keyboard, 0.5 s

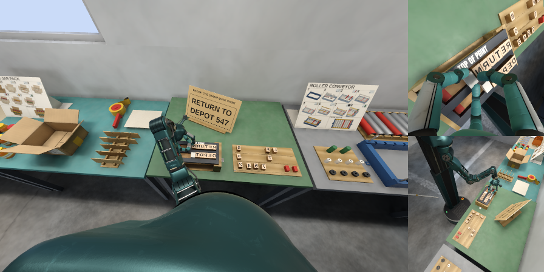R -74 620 401, 54 84 -4, 36 -27 -89, 24, tips 0 -24 152, 11 6 148, -21 12 152. Base. Camera 1554, 0 81 59, 100 0 0

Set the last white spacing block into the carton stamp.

> d3 f7 x15
